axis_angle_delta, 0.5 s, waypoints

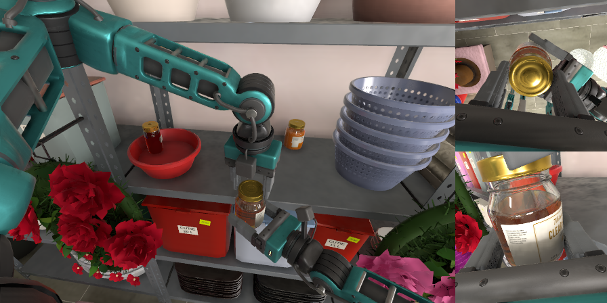R 424 184 954, 23 97 -1, 97 -23 0, 72. L 422 172 1041, 14 1 -99, 12 -99 0, 58. Camera 116 46 1355, 71 43 -56, 52 -85 0

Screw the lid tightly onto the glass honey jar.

right position: 0.0 0.0 0.2; rotation: 0.56 -0.81 0.14 0.1; gripper: 6.2
left position: -0.1 0.0 -0.4; rotation: 0.01 0.01 -1.00 57.0; gripper: 5.3
